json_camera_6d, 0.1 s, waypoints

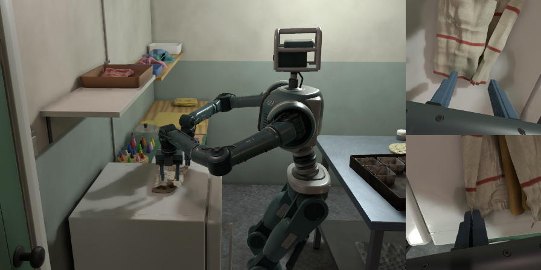R -73 134 1913, 0 95 32, -100 1 -2, 2. L -138 180 1681, 1 92 40, 100 0 -2, 52. Base. Camera 773, 0 -95 -32
{"right": {"position": [-0.073, 0.134, 1.913], "rotation": [0.022, 0.318, -0.948, -1.000, 0.006, -0.021], "gripper": 0.002}, "left": {"position": [-0.138, 0.180, 1.681], "rotation": [0.023, -0.402, 0.915, 1.000, 0.004, -0.024], "gripper": 0.052}, "base": [0.000, 0.000, 0.000]}

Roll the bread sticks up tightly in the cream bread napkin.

{"right": {"position": [-0.073, 0.134, 1.914], "rotation": [0.026, 0.319, -0.947, -1.000, 0.007, -0.025], "gripper": 0.003}, "left": {"position": [-0.138, 0.192, 1.685], "rotation": [0.023, -0.439, 0.898, 1.000, 0.000, -0.025], "gripper": 0.047}, "base": [0.000, 0.000, -0.001]}
